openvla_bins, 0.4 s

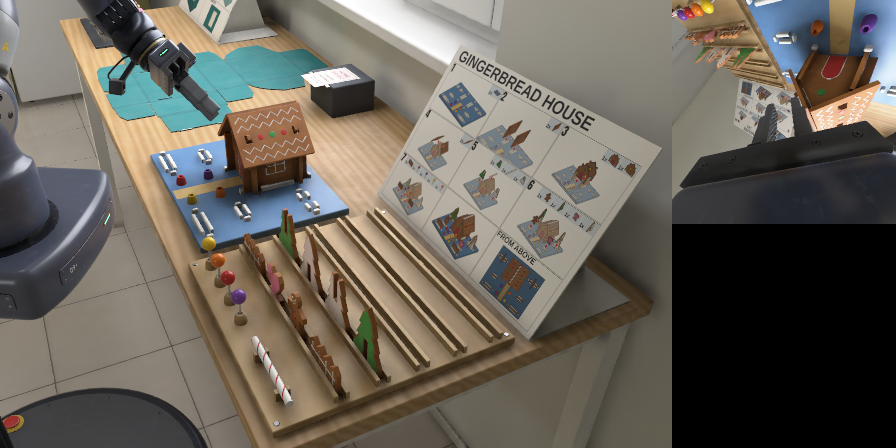R -213 -193 1092, 70 70 11, -24 10 97, 22. Base. Camera 620, 1 -83 -57

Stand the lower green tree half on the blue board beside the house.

147 137 102 158 162 165 52 128 128 128
